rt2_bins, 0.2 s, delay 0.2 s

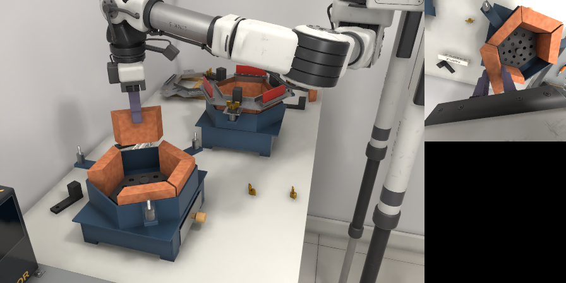R 676 295 1004, -1 0 -100, -49 87 0, 26. Base. Camera 306 975 1369, 25 -83 -50, -96 -28 0

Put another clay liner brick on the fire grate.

0 128 128 124 128 128 128 255 128 128 128
